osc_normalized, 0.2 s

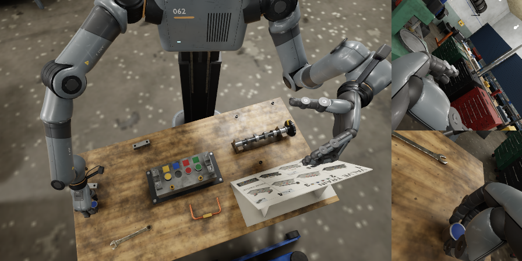R 580 -452 826, -1 -1 -100, 100 4 -1, 23, tips 17 28 123, 25 67 124, 6 68 124, -13 40 63. L 523 192 1411, 14 -99 -4, -99 -14 8, 96, tips 17 13 122, 29 -106 123, 6 -107 125, -18 -107 121. Base. Camera 720 -25 1819, -43 0 -90, 1 100 0

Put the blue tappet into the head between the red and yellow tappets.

[-0.002, 0.000, 0.091, 0.000, 0.000, 0.000, 0.83, 0.000, 0.000, 0.000, 0.000, 0.000, 0.000, 0.000, 0.000, 0.000, 0.000, 0.000, -0.008, 0.000, 0.000, 0.000, 0.000, 0.000, 0.000, -1.00, 0.000, 0.000, 0.000, 0.000, 0.000, 0.000, 0.000, 0.000, 0.000, 0.000, 0.000, 0.000, 0.000, 0.000, 0.000]
